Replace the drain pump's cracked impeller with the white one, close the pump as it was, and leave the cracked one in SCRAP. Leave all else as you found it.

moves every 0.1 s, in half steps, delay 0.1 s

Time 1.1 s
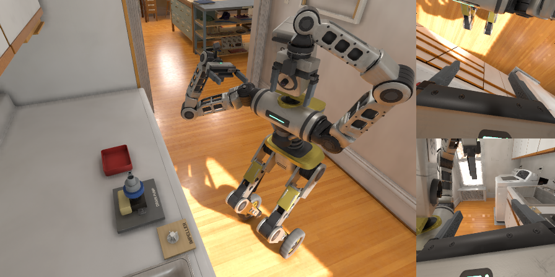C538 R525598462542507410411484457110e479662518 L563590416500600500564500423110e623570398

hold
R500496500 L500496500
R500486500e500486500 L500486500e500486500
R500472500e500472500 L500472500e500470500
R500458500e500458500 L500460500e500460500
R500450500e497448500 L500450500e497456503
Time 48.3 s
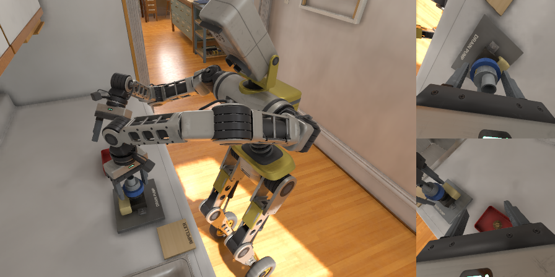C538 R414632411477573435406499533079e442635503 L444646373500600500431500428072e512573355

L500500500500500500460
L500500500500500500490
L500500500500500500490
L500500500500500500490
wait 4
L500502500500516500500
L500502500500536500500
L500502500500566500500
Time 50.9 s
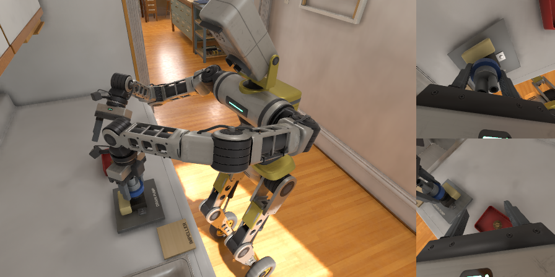C538 R414632411477573435406499533079e442635503 L445646373500600500546500589058e512585348

L498502499500606500500
L499502502500606500500
L499502502500606500500e498508499
L500502500500606500500
L500502500500606500500
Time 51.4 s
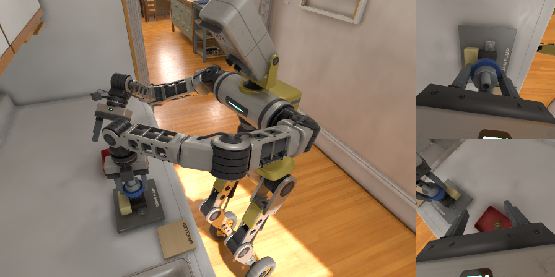C538 R414632411477573435406499533079e442635503 L444646373500600500600500510058e511588347

L500502500500602500500
L500502500500576500500
L500502500500544500511
L500502500500520500500
hold
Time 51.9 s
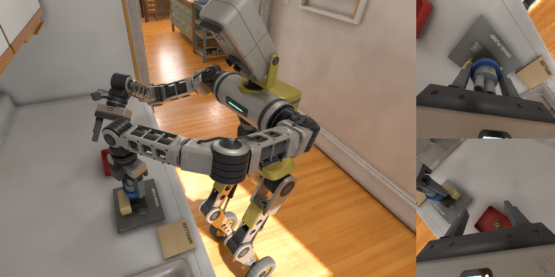C538 R414632412477573435406499533079e442635503 L444646373500600500579500438058e511590346

hold
L499500502500492500500
L500500500500456500500
L500500500500414500500e500486504
L500498500500394500500
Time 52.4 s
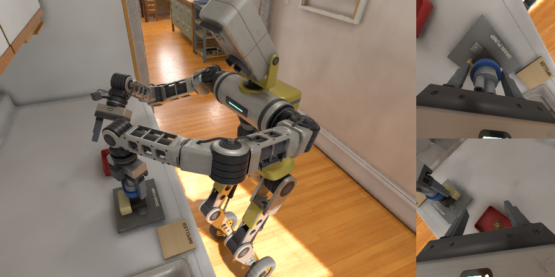C538 R414632412477573435406499533079e442635503 L444646373500600500585500447069e511590346

L499498502500392500500
L500500500500392500500
L500500500500390500500
L500500500499390502500
L500500500499392502500e502484504
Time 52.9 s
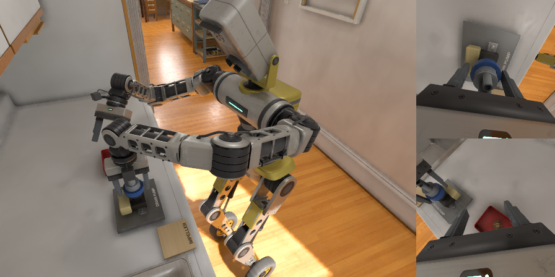C538 R414632411477573435406499533079e442635503 L444646373501600500590500544069e511587347

L500500500500392500500
L500498500500390500500
L500498500500390500500
L500500500502392501500
L500502500500392500500e502482508
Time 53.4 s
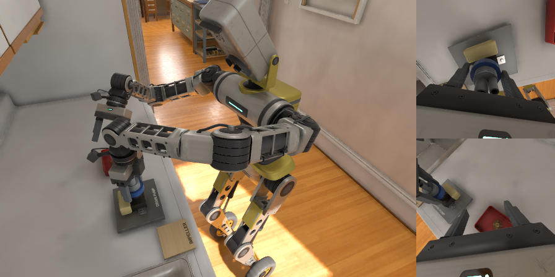C538 R414632411477573435406499533079e442635503 L444646373500600500509500600069e512584348

L500500500500392500500
L500498500500392500500
L500498500500390500500
L500500500500390500500
L500500500500396500500
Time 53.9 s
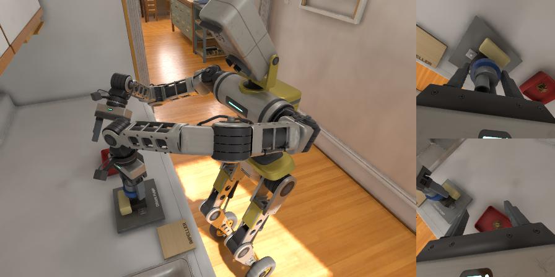C538 R414632411477573435406499533079e442635503 L444646373500600500420500560069e512579350

L500500500500414500500
L500500500500438500500
L500500500500468500500
hold
hold
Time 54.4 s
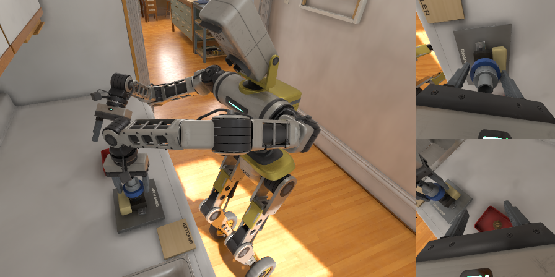C538 R414632412477573435406499533079e442635503 L444646373500600500400500496069e512577352

L500500500500500500460
L500500500500500500460
L500500500500500500460
L500500500500500500490
L500500500500500500490
L500500500500500500490
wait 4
L500500500500546500500
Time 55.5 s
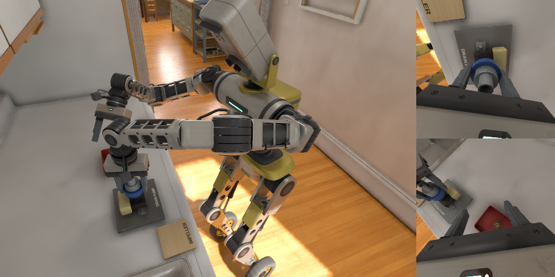C538 R414632412477573435406499533079e442635503 L444646373500600500400500495058e512577352

L500500500500592500500
L500500500500608500500e500512493
L500500500500610500500
L500500500500610500500
L500500500500610500500
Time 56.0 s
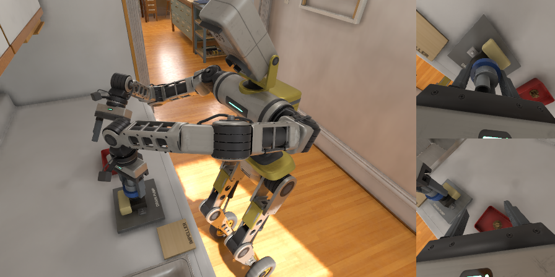C538 R414632412477573435406499533079e442635503 L444646373500600500423500564058e512580350

L500500500500610500500
L500500500500610500500
L500500500500610500500
L500500500500610500500e499508497
L500500500500610500500
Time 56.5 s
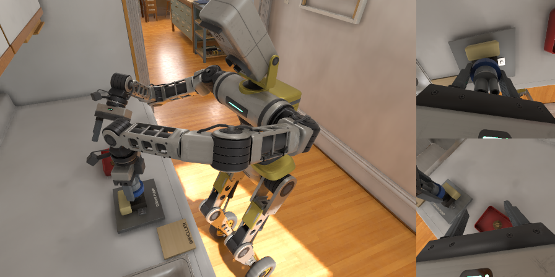C538 R414632411477573435406499533079e442635503 L444646373500600500516500599058e512584348

L500500500500612500500
L500500500500610500500
L500500500500610500500
L500500500500610500500
L500500500500610500500
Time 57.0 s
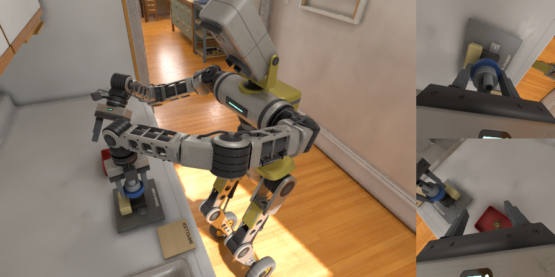C538 R414632412477573435406499533079e442635503 L444646373500600500593500537058e512588347

L500500500500610500500
L500500500500610500500e498504499
L500500500500610500500
L500500500500606500500
L500500500500578500500
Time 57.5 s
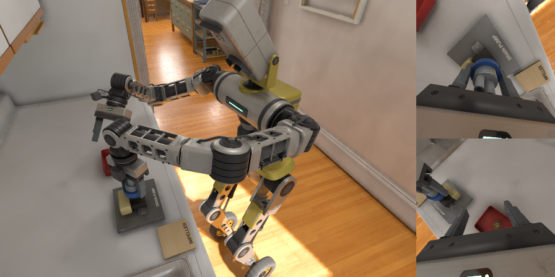C538 R414632411477573435406499533079e442635503 L444647373500600500579500439058e511590346

L500500500500546500511
L500500500500522500500
L500500500500498500500
L500500500500454500500
L500500500500414500500
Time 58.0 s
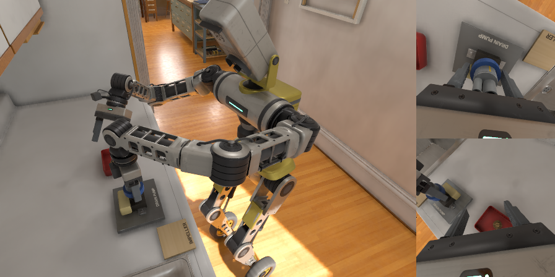C538 R414632411477573435406499533079e442635503 L444647373500600500550500413069e511591346

L499500502500396500500
L499500502500392500500e501484506
L500500500500390500500
L500498500500390500500
L500500500500390500500
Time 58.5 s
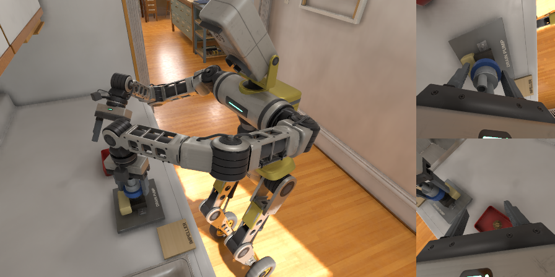C538 R414632412477573435406499533079e442635503 L444647373500600500599500488069e511589347

L500500500500392500500
L500500500500392500500
L500500500500390500500
L500500500499390502500
L500500500499392502500e501482506
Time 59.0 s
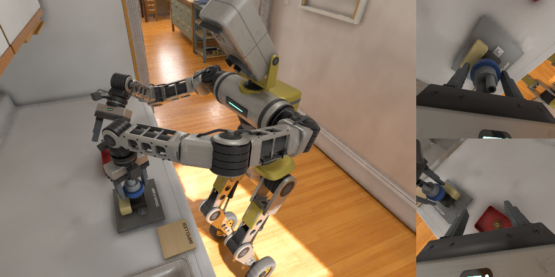C538 R414632412477573435406499533079e442635503 L444647373500600500562500579069e511586347

L500500500500392500500
L500500500500392500500
L500500500500392500500
L500500500500390500500
L500500500500390500500e504480509
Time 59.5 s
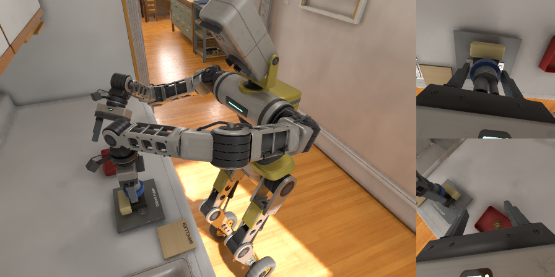C538 R414632411477573435406499533079e442635503 L444647373500600500466500594069e512582349

L500500500500394500500
L500498500500414500500
L500500500500440500500
L500500500500468500500
L500500500
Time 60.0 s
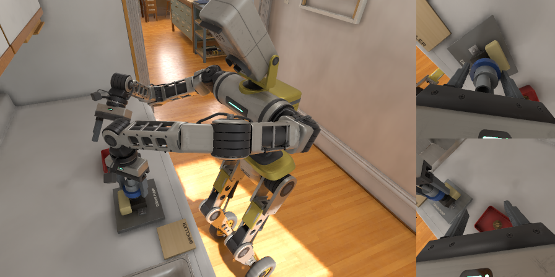C538 R414632412477573435406499533079e442635503 L444646373500600500407500536069e512579351

hold
L500500500500500500460
L500500500500500500460
L500500500500500500460
L500500500501500503490
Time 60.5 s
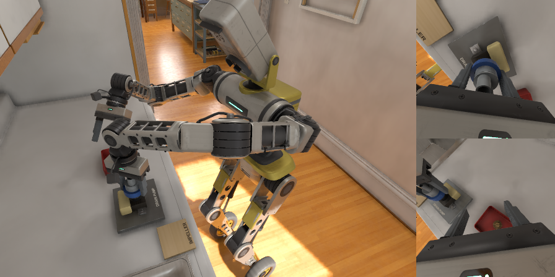C538 R414632411477573435406499533079e442635503 L444646373501600500405501531058e512579351

L500500500502508501490
L500500500500546500490
L500500500499588502500
L500500500500606500500
L500500500502610501500
L500500500502610501500
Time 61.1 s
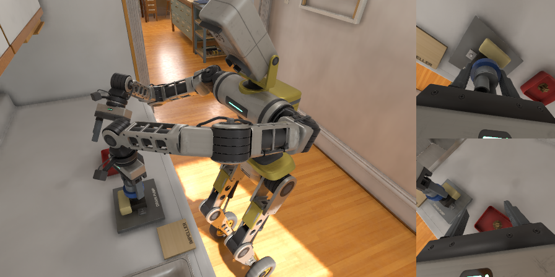C538 R414632411477573435406499533079e442635503 L444647373500600500435500576058e512581350

L500500500502608501500
L500500500500608500500e501510494
L500500500500610500500
L500500500500610500500
L500500500500610500500
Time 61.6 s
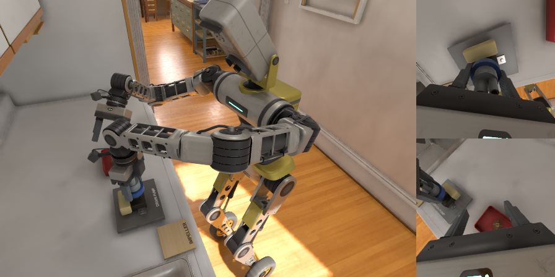C538 R414632412477573435406499533079e442635503 L444647373500600500531500595058e512585348

L500500500500610500500
L500500500500610500500
L500500500500610500500e498506499
L500500500500610500500
L500500500500610500500
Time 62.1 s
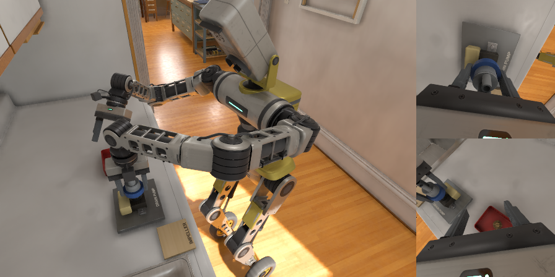C538 R414632412477573435406499533079e442635503 L444647373500600500598500522058e512588346

L500500500500610500500
L498500499500610500500
L498500499498606499500
L498500499498592499500
L498500499498574499500
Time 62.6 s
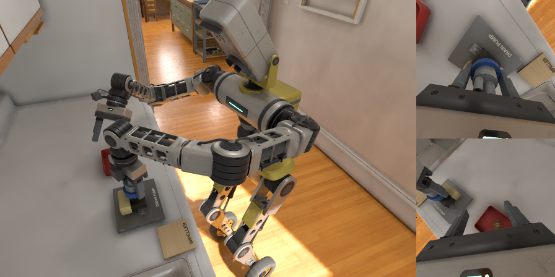C538 R414632412477573435406499533079e442635503 L444647373500600500570500428058e511591346

L498500499498560499500
L498500499500552500500
L500500500500548500500
L502500501500540500500e503494499
L503500502500526500500
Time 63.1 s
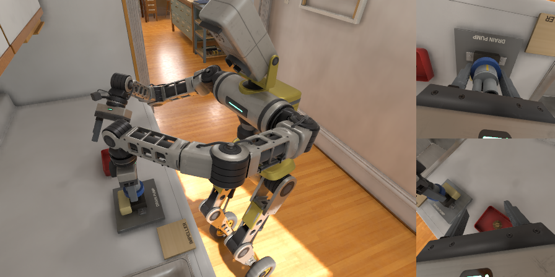C538 R414632412477573435406499533079e442635503 L444647372500600500524500403059e511593346

hold
hold
L502500501500506500526
hold
L500500500500506500500
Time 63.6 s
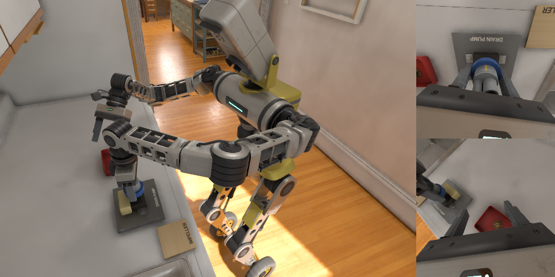C538 R414632411477573435406499533079e442635503 L444647373500600500516500401067e511592346

hold
L500494500
L500460500
L500424500499498502500
L500408500498492511500
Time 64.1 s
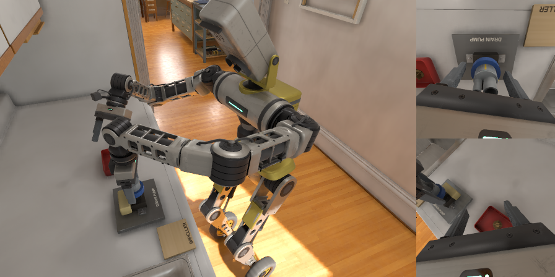C538 R414632411477573435406499533079e442635503 L444644373500600500513500401084e511590346

L500412500497484520505
L516426501497478527500
L539444506500476531511
L559460508500476533500
L571468511503474533500
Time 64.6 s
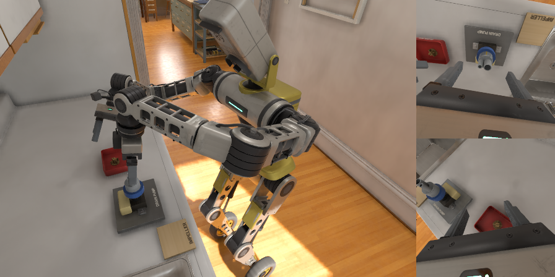C538 R414632412477573435406499533079e442635503 L448622373481598497528502404097e521579340

L576472515504476531500
L572474512504478531500
L553482510504484524500
L532490506503490514503e535492489
L512498503
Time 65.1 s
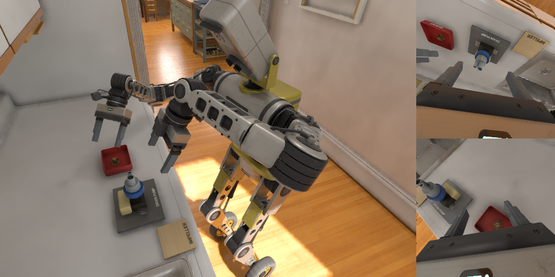C538 R414632411477573435406499533079e442635503 L466615376454589493545516412097e541576329

L504500500
hold
L500500500
hold
hold
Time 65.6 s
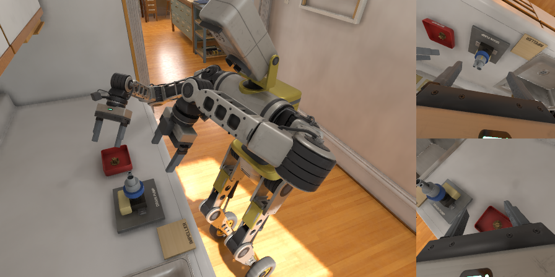C538 R414632411477573435406499533079e442635503 L468614376452588493546518413100e543575329

hold
hold
hold
hold
hold
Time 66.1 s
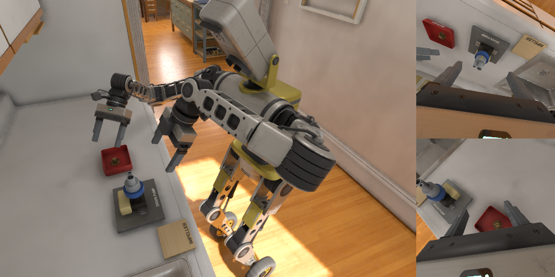C538 R414632411477573435406499533079e442635503 L468614376453588493546517413100e543575329

done
